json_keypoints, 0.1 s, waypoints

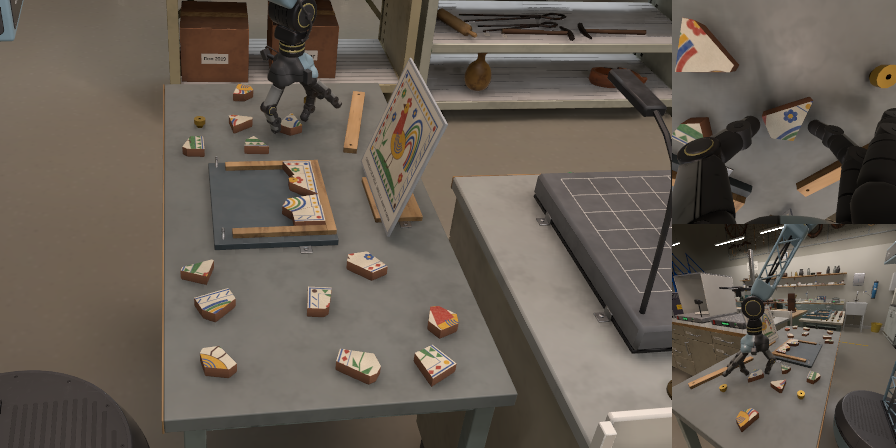R 684 496 33, 3 2 -100, 86 51 3, 66, tips 0 -45 176, 30 124 157, 0 44 178, -30 125 157. Base. Camera 350 -1277 1013, 21 79 -58, 98 -21 7
{"arm": {"points": [680.9, 493.9, 152.9, 647.5, 474.3, 31.5, 721.1, 518.1, 34.5], "thumb": [0.0, -45.2, 175.7], "index": [30.3, 124.2, 157.5], "middle": [0.0, 43.7, 177.8], "ring": [-30.3, 124.8, 156.7]}, "base": [0.0, 0.0, 0.000]}

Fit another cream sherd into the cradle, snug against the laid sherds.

{"arm": {"points": [679.6, 493.5, 148.8, 646.6, 474.5, 27.2, 720.7, 517.8, 30.7], "thumb": [0.0, -45.9, 175.8], "index": [30.3, 125.5, 156.9], "middle": [0.0, 43.9, 177.8], "ring": [-30.3, 124.5, 156.2]}}
